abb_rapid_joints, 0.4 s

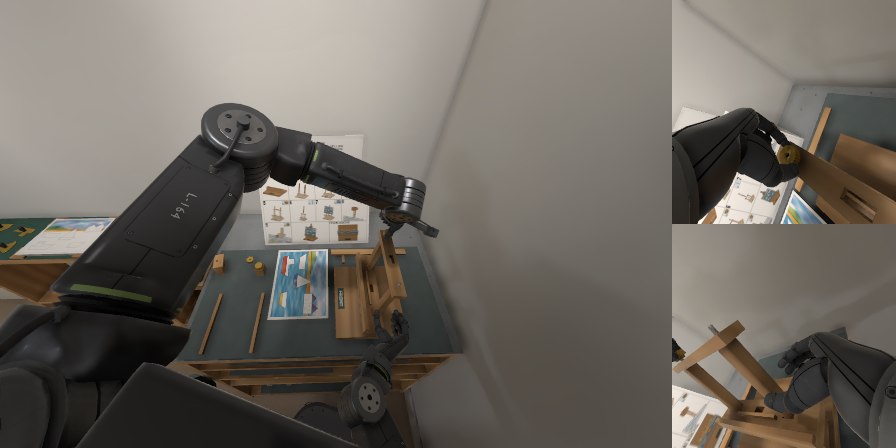R joints -21 4 -45 112 100 63 -12, 380 -35 161, 91 36 -23, 31 -93 -21, 36, tips 13 15 105, 18 64 105, 3 63 105, -11 64 102, -23 66 92. L joints 103 10 -118 90 67 -65 77, 560 2 264, -7 21 -98, -99 14 10, 10, tips 12 -23 104, 16 -55 105, 6 -37 55, -8 -34 50, -18 -33 45. Torso joints 852. Base. Head 17 46. Camera 130 23 723, 66 20 -72, 29 -96 0
T_ROB_R: MoveAbsJ [-21.4,4.2,-45.4,112.2,99.9,63.1,-12.5], vmax, fine, tool0;
T_ROB_R: g_MoveTo 35.8;
T_ROB_R: Set_thumb [12.9,15.0,104.9];
T_ROB_R: Set_index [17.8,63.5,105.4];
T_ROB_R: Set_middle [3.4,63.3,105.1];
T_ROB_R: Set_ring [-10.7,63.7,102.0];
T_ROB_R: Set_little [-22.9,65.8,91.9];
T_ROB_L: MoveAbsJ [102.6,10.0,-118.0,89.6,67.1,-65.0,77.3], vmax, fine, tool0;
T_ROB_L: g_MoveTo 10.1;
T_ROB_L: Set_thumb [11.9,-23.1,104.2];
T_ROB_L: Set_index [15.6,-54.8,105.4];
T_ROB_L: Set_middle [5.7,-36.7,55.3];
T_ROB_L: Set_ring [-8.5,-33.6,50.4];
T_ROB_L: Set_little [-17.8,-33.2,45.0];
Set_torso [852.1];
Set_base [0.0,0.0,0.0];
Set_head [16.6,46.2];

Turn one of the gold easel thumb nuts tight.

T_ROB_R: MoveAbsJ [-21.0,3.8,-45.3,111.7,100.0,63.0,-12.6], vmax, fine, tool0;
T_ROB_R: Set_thumb [13.0,15.0,105.0];
T_ROB_R: Set_little [-22.9,65.9,91.9];
T_ROB_L: MoveAbsJ [102.5,11.0,-117.7,89.8,67.8,-62.9,73.3], vmax, fine, tool0;
T_ROB_L: g_MoveTo 0.0;
T_ROB_L: Set_thumb [15.8,-45.1,96.2];
T_ROB_L: Set_index [15.9,-34.1,97.4];
T_ROB_L: Set_middle [5.7,-37.7,52.5];
T_ROB_L: Set_ring [-8.5,-34.9,47.3];
T_ROB_L: Set_little [-17.7,-34.1,43.7];
